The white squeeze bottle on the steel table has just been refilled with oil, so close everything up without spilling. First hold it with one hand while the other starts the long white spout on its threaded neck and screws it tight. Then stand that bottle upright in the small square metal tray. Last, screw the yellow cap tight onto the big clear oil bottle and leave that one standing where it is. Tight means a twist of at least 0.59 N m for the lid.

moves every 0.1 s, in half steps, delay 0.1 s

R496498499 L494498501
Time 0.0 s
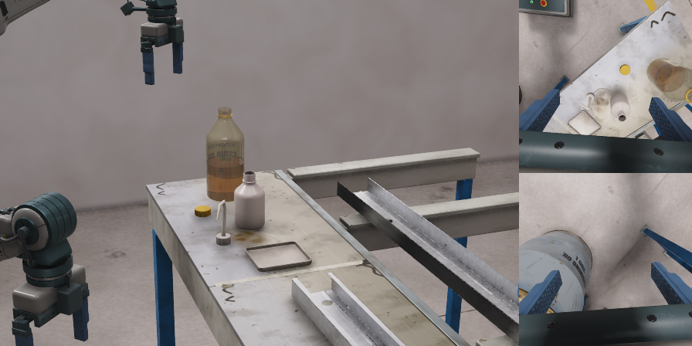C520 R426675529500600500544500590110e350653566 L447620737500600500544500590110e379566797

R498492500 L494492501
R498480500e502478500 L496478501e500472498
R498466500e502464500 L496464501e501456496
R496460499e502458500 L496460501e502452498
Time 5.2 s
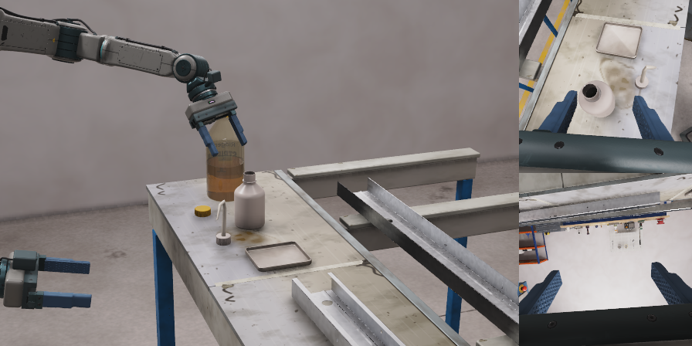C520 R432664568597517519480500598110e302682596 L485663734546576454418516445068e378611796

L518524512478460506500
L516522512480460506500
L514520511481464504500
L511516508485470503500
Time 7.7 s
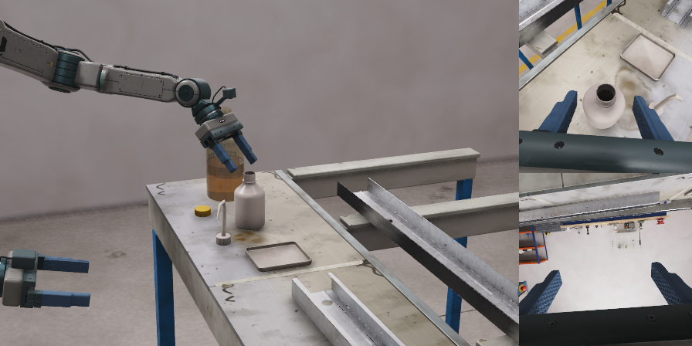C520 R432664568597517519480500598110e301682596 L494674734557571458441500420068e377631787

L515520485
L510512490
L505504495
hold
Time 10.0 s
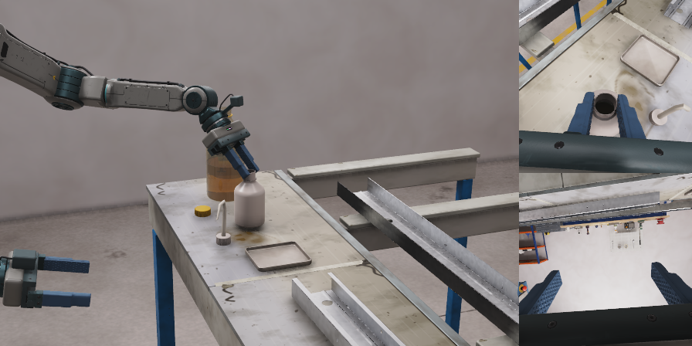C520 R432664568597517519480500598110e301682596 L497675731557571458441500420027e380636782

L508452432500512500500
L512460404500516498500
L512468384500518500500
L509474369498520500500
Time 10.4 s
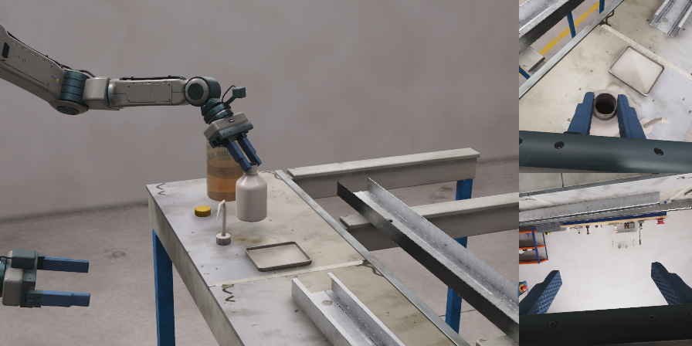C520 R432664568597517519480500598110e301682596 L499668720554571455435500424027e386642773

L502474364498522500500
L494474364498522498500
L483474366500522498500
L475474366500522500500
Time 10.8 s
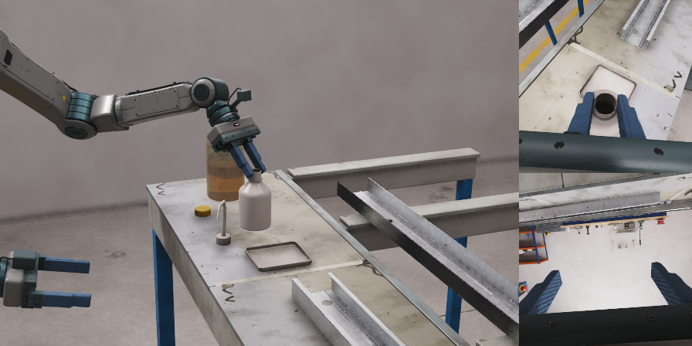C520 R432664568597517519480500598110e301682596 L500665697548571448426500432027e393651755

L469476367500524500500
L465476366498524500500
L460476367498524500500
L456476368500522500500
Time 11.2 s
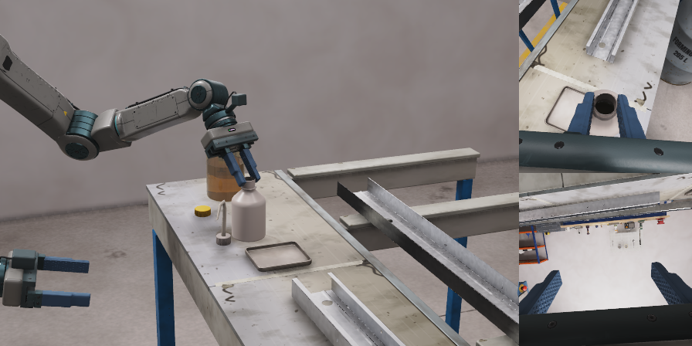C520 R432664568597517519480500598110e301682596 L495661674540571442418500443027e396657737

L451476371500522500500
L449474371500522500500
L449476373500522500500
L447474372500522500500
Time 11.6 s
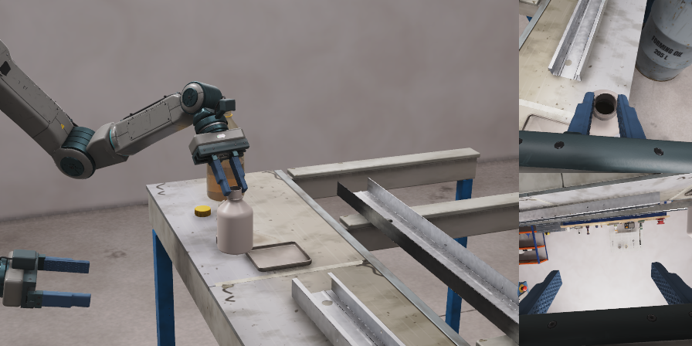C520 R432664568597517519480500598110e301682596 L488658652532571437411500455027e397661717

L447476372500522500500
L445474374498522500500
L445474374498522500500
L442472376500522500500
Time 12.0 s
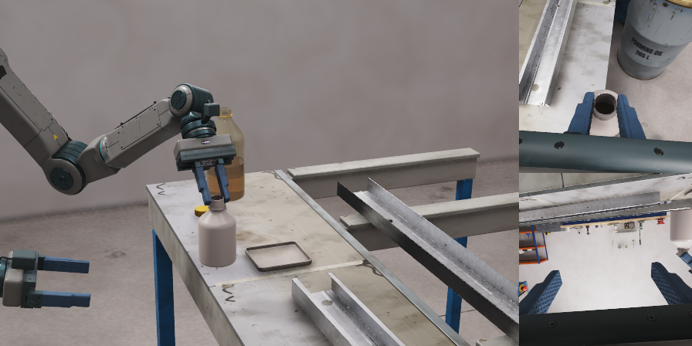C520 R432664568597517519480500598110e301682596 L479654630524571433406500466027e396662698

L442474378500522500500
L442472378500522500500
L439474379500520500500
L439472379500520500500
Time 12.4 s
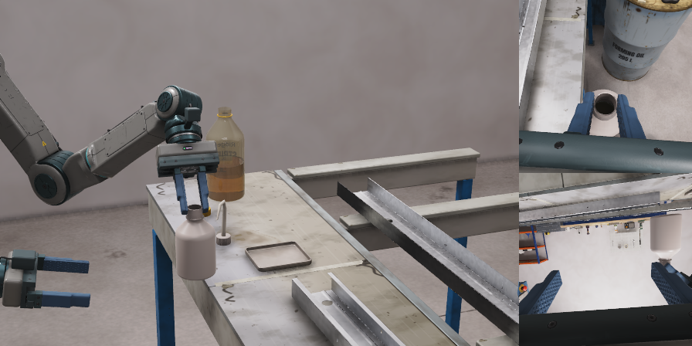C520 R432664568597517519480500598110e301682596 L470651609515571431402500479027e392659678

L437474381500520500500
L437472381498520500500
L439472383498520500500
L442472394498518500500
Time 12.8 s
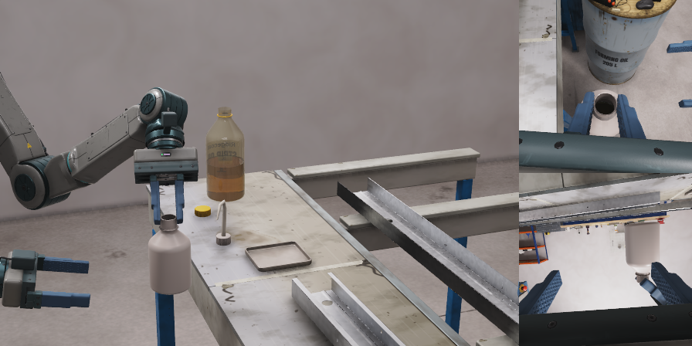C520 R432664568597517519480500598110e301682596 L460647588506571430400500491027e387654661

L450474408500516500500
L459480432500512500500
L471484453500510500500
L484492478
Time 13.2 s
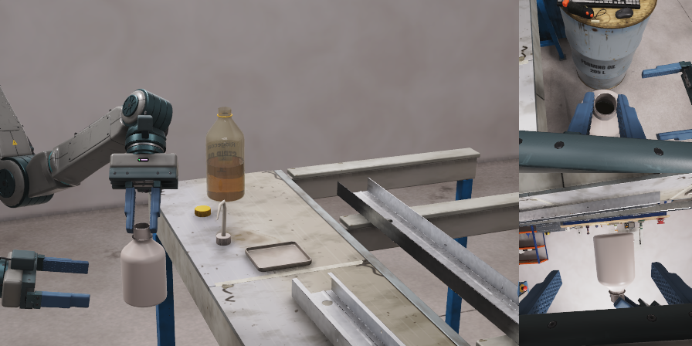C520 R432664568597517519480500598110e301682596 L452643572500571430400500500027e384649651

hold
L498496502
hold
hold
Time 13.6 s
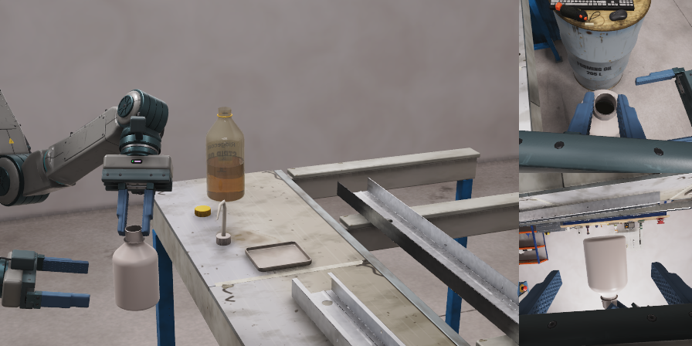C520 R432664568597517519480500598110e301682596 L451643570499571430400500502027e384648650

hold
hold
hold
L499498506
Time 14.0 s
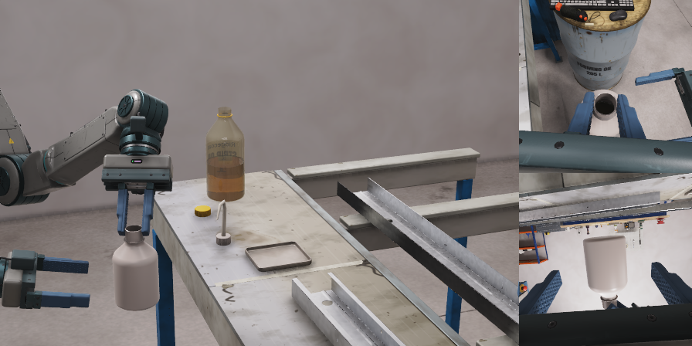C520 R432664568597517519480500598110e301682596 L451643570499571430400500502027e384648650

hold
hold
hold
hold
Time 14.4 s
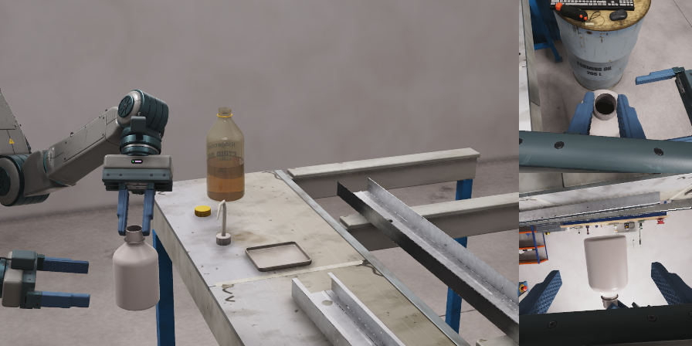C520 R432664568597517519480500598110e301682596 L451643570499571430400500502027e384649650

R511498504
R525496507
R549496512
R566494516
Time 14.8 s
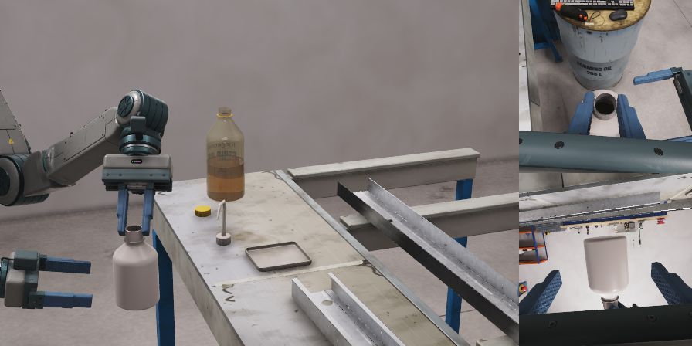C520 R433664568597517519480500598110e303682597 L451643570499571430400500502027e384649650

R577496520
R578496518
R568496516
R556496514
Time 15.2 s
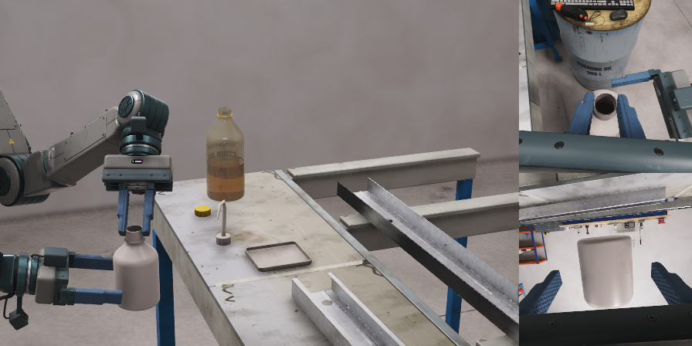C520 R447664571597517520480500598110e317678599 L451643570499571430400500502027e384649650

R541496511
R529496508
R515496505
hold
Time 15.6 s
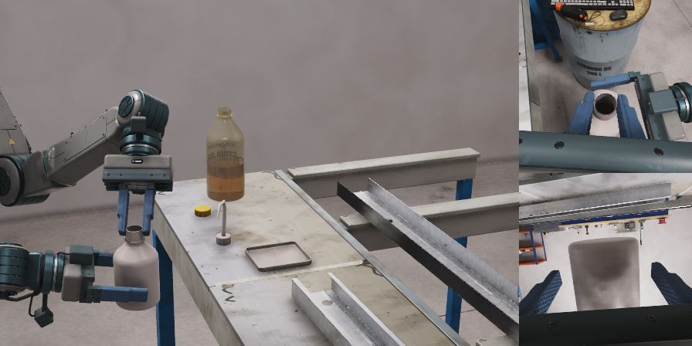C520 R455664573597517519480500598110e322675600 L451643570499571430400500502027e384649650

hold
R498498502500500500460 L498496502
R498496502500500500460
R498498502500500500460
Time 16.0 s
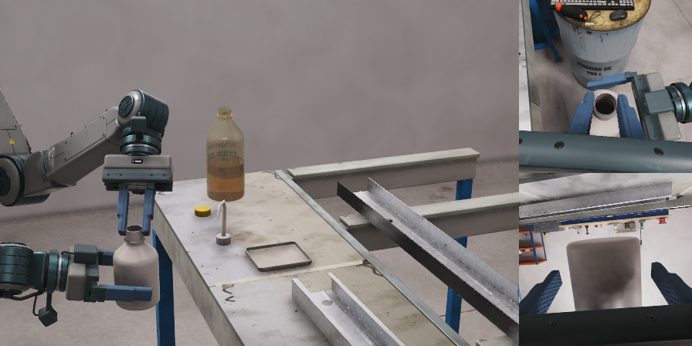C520 R455664573597517519480500598110e322675600 L451643570499571430400500502027e384649650

R498496502500500500460
R498496502500500500460
R498496502500500500490
R498496502500500500490
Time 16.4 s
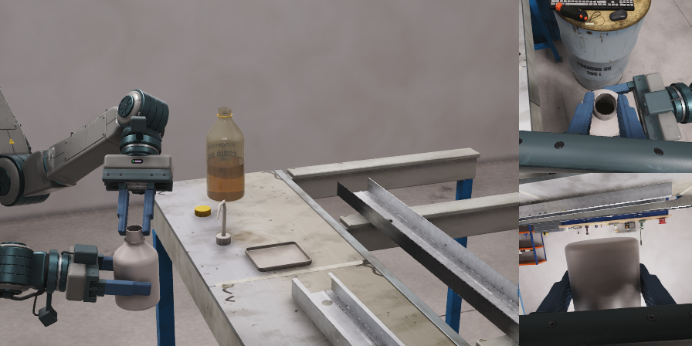C520 R456664573597517520480500598071e322675600 L451643570499571430400500502027e384649650

R498496502500500500490
hold
hold
hold
hold
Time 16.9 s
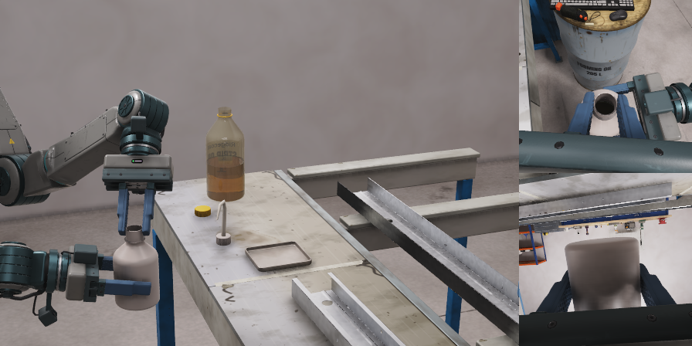C520 R455664573597517519480500598071e322675600 L451643570499571429400500502027e384649650

hold
hold
R497496504
hold
hold
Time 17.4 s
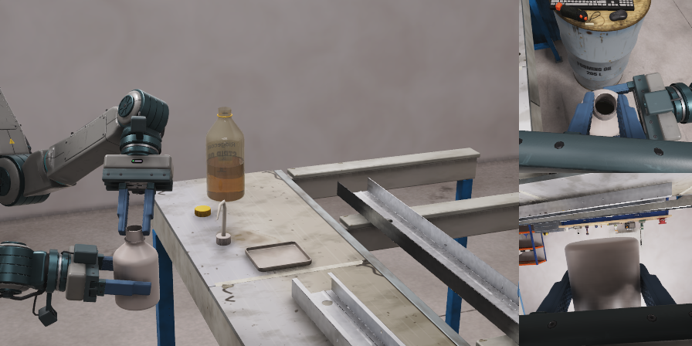C520 R455664573597517519480500598071e322675600 L451643570499571430400500502027e384649650

L498498502500500500540
L498498502500500500540
L498498502500500500540
L498496502498500498540
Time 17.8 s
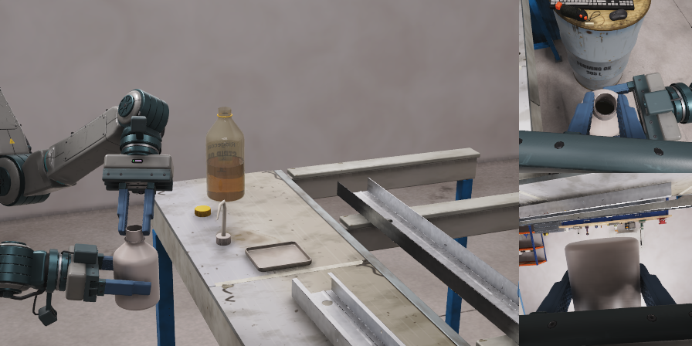C520 R455664573597518519480500598071e322675600 L451643571499571430400499502027e384648650

L498496502498500498540
L498496502500500500526
hold
hold
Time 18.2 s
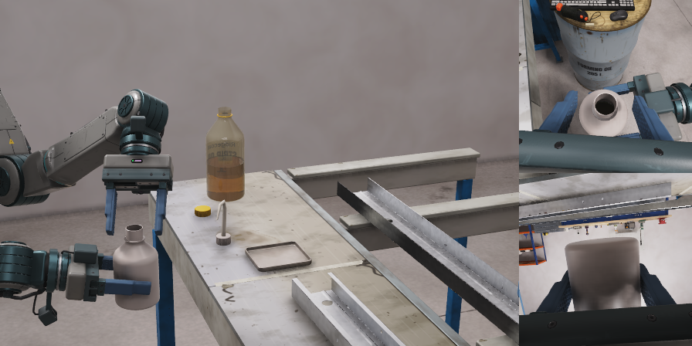C520 R455663573597517520480500598071e322675600 L451643570499571430400500502067e384648650

L497492504
L498480510
L499468522
L502456541498498500500
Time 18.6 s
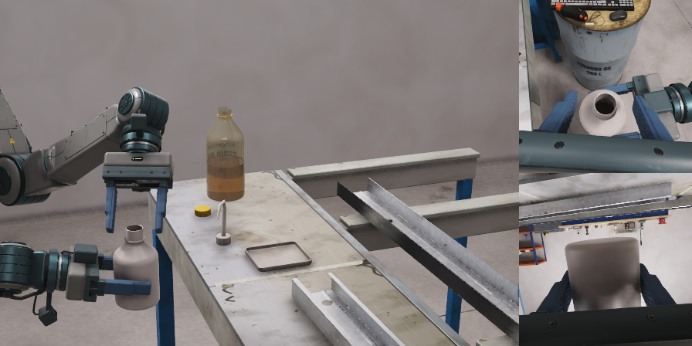C520 R455664573597517520480500598071e322675600 L451640572499571430400499502067e385648650

L507462565498494500500
L512482590498490500500
L516506612498486500500
L519526626498484500500
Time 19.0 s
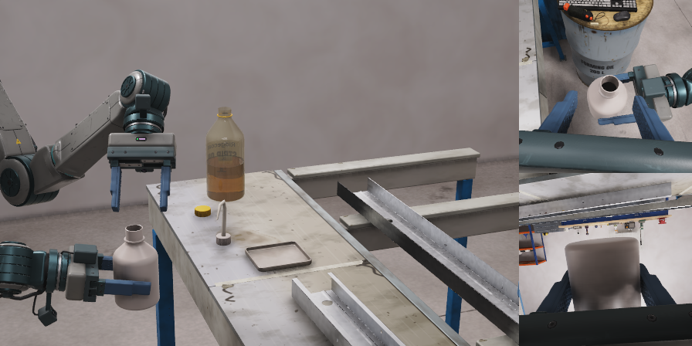C520 R455664573596517520480500598071e322675600 L453637585503570429400500496067e387652658

L519534633498482500500
L519538635500482500500
L517538634500480500500
L517538636500480498500
